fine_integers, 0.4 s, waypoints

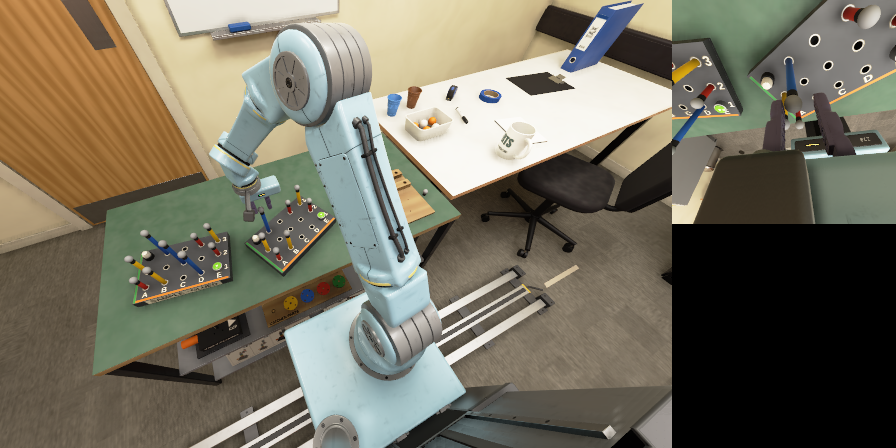R 504 169 151, 1 0 -100, 0 -100 0, 30. Camera 6 154 698, 52 -25 -81, -43 -90 0
50416,16882,15059,-31399,1,-145,3002

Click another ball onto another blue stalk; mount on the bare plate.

49929,13257,17440,-31455,-131,-78,3003
